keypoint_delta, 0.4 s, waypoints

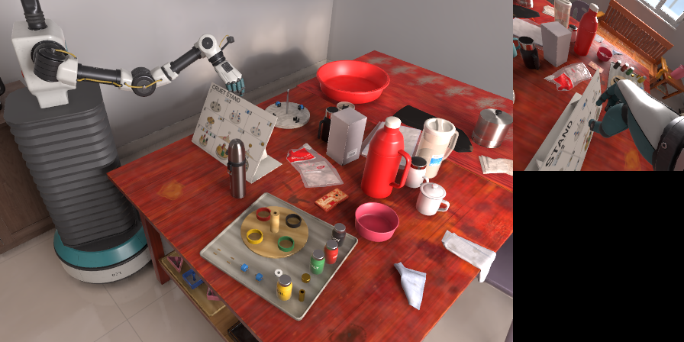R -82 804 1480, 13 98 13, 71 0 -70, 19, tips 15 23 124, 15 71 125, 6 44 74, -10 40 66, -22 39 60. Base. Camera 1124, 0 64 77, 100 0 0

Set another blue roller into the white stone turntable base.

R499499499497500504503500497t500500500i500500500m499500500r500500500l500500500 B431455516
